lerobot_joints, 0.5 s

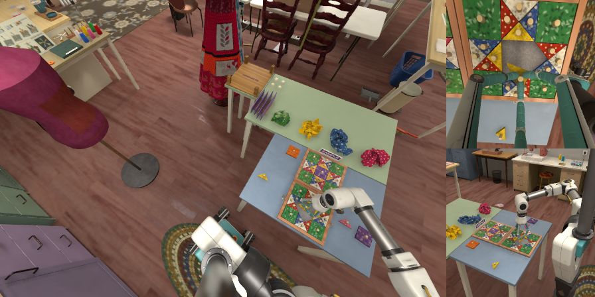R joints 101 56 -108 108 -90 77 68, 484 -216 73, 1 0 -100, -96 28 -1, 9, tips 0 -11 199, 9 5 199, -9 5 199. Torso joints 332. Base. Camera 86 35 1039, 33 32 -89, 68 -73 -1
{"j1.pos": 101.0, "j2.pos": 56.1, "j3.pos": -108.0, "j4.pos": 108.1, "j5.pos": -90.4, "j6.pos": 77.1, "j7.pos": 67.6, "grip.pos": 5, "thumb_x.pos": 0.0, "thumb_y.pos": -10.9, "thumb_z.pos": 199.0, "index_x.pos": 9.5, "index_y.pos": 5.0, "index_z.pos": 198.7, "middle_x.pos": -9.0, "middle_y.pos": 5.2, "middle_z.pos": 198.6, "t1.pos": 332.0, "forward.pos": 0.0, "left.pos": 0.0, "turn_left.pos": 0.0}

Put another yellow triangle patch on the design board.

{"j1.pos": 101.4, "j2.pos": 63.2, "j3.pos": -111.7, "j4.pos": 113.0, "j5.pos": -92.8, "j6.pos": 75.3, "j7.pos": 92.0, "grip.pos": 0, "thumb_x.pos": 0.0, "thumb_y.pos": -6.9, "thumb_z.pos": 197.9, "index_x.pos": 4.2, "index_y.pos": 1.4, "index_z.pos": 196.7, "middle_x.pos": -4.0, "middle_y.pos": 2.3, "middle_z.pos": 196.6, "t1.pos": 328.4, "forward.pos": 0.0, "left.pos": 0.0, "turn_left.pos": 0.0}
